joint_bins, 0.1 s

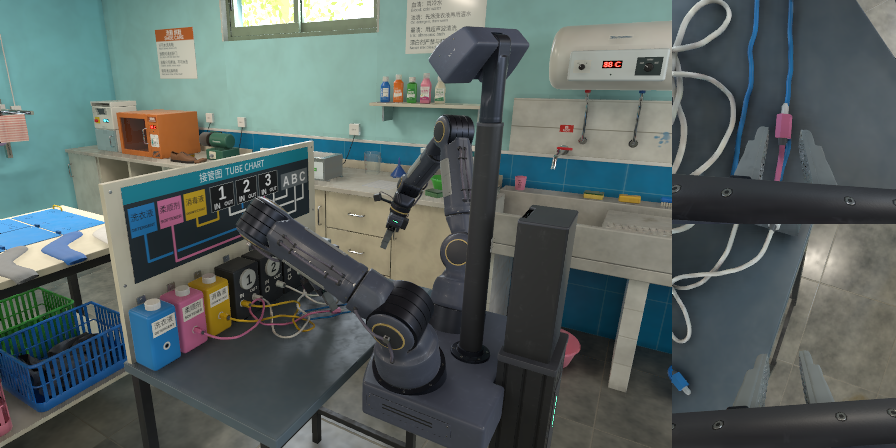R joints 3 16 -40 105 22 42 -80, 419 -427 115, 33 14 -93, 39 -92 0, 30. L joints 1 58 37 95 -31 51 -75, 408 -64 44, -25 -36 -90, -82 57 0, 30. Torso joints 516. Base. Camera -293 976 691, 52 -80 -31, -84 -54 -1

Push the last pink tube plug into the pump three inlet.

128 128 128 128 128 128 128 69 127 130 127 129 127 125 129 70 128 128 128 128
